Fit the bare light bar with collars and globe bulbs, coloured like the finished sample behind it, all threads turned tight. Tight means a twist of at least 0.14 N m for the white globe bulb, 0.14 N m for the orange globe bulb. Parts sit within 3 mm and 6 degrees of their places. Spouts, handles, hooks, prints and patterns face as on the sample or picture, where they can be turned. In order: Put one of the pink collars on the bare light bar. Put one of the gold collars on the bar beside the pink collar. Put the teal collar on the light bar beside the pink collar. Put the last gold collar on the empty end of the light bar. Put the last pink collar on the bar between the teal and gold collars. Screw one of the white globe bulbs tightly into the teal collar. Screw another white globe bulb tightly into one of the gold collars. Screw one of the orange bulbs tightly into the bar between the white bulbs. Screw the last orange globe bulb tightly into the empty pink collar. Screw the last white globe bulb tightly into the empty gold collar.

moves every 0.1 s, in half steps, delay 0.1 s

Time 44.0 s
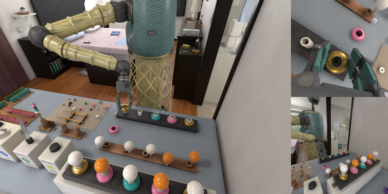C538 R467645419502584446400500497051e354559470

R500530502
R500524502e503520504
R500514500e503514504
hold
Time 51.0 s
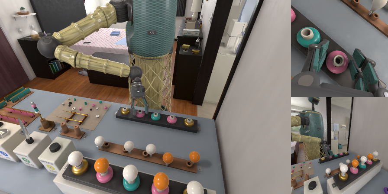C538 R491651414512578438402500481071e370569456

R500494498
R500478498500496502500
R499462494502490502500
R500454486509476503500
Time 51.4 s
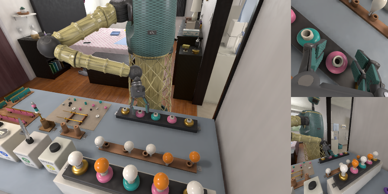C538 R491648413513578439402500479072e368565456

R496454476513460504500
R495462464515448506500e469414511
R493470456517442507500e482408503
R493476453516442510500e500406490
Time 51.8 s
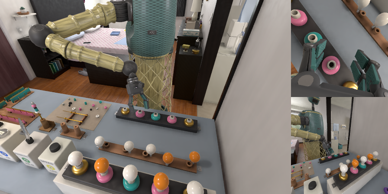C538 R490640408525583450411499455072e364552457

R492482451514444512500e513414480
R493488453512448512500
R493492453510450513500
R491494453508448513500e545426465
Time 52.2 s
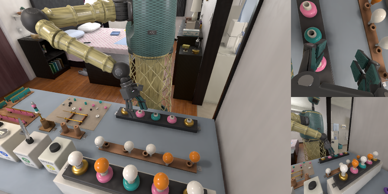C538 R488636398534590472437500423072e366535453

R491496453508448515500e551440462
R492496451506446515500
R492500449505444517500
R487502441503436520500
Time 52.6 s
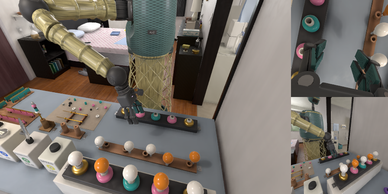C538 R486635388532594490471500404072e376524446

R486502433500428524500
R487502425496420527500
R486500419492414528500
R484502422487418524500
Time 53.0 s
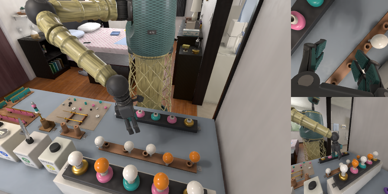C538 R483635371515599505532500405072e392525435

R485506429487430520500
R487510443490452514500
R492512459493474507500
R494510477495490505500
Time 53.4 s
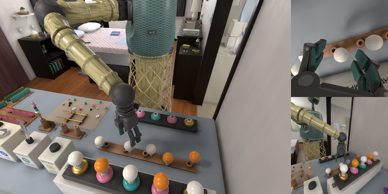C538 R480636358502600502568500427072e400526431

hold
R500500498498500500500
hold
hold
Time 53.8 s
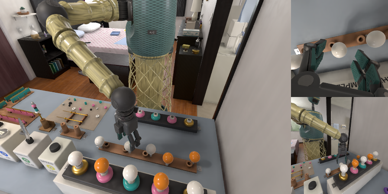C538 R479638355500600500571500430072e402527430

R500512502
R500530502
R500548500
R500558500
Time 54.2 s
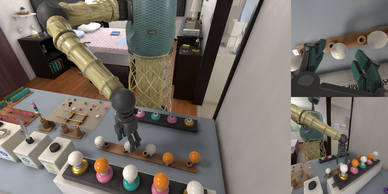C538 R479641355500600500571500430072e402529430

R500552500
R500536500
R502518502
R502506502
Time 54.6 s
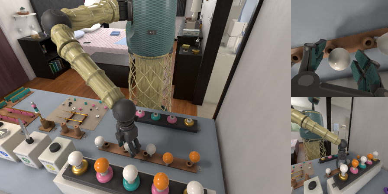C538 R479652355500600500571500430072e405535429

hold
hold
R500498500500500500465
hold
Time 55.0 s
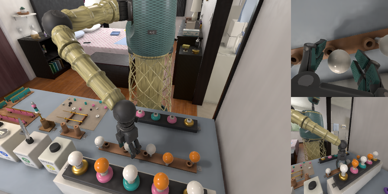C538 R479652355500600500571500430071e405536428

hold
hold
hold
R500486500
